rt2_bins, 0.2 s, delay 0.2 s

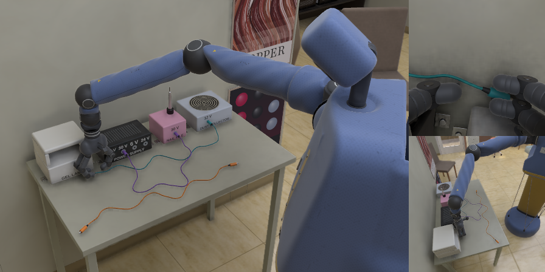R 973 -322 11, 1 1 -100, 50 87 1, 34, tips 0 -30 159, 15 28 160, -15 26 158. Base. Camera 80 1024 1257, 26 -78 -56, -95 -32 2

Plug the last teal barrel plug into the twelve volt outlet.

0 113 138 127 128 128 128 196 128 128 128 128 128 128 128 129 129 128 128 128
